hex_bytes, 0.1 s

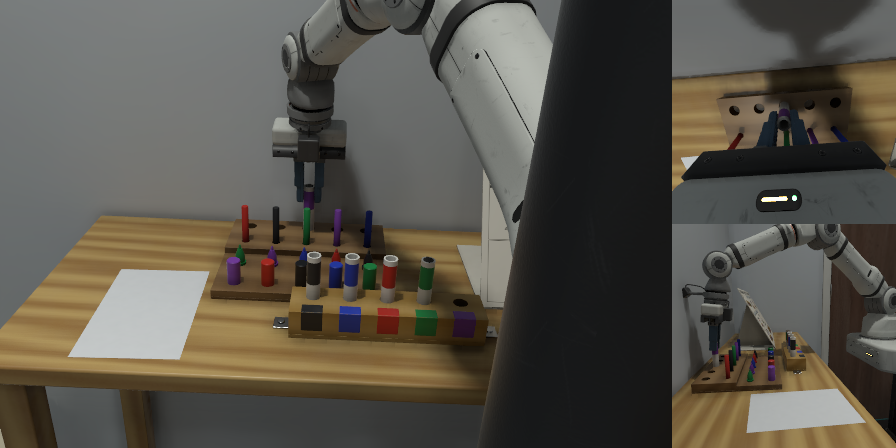R -28 376 905, 1 99 11, 100 0 -1, 17. Base. Camera 463, 2 43 90, 100 -4 0

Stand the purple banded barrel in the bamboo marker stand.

81A800722800800800FFF800800800
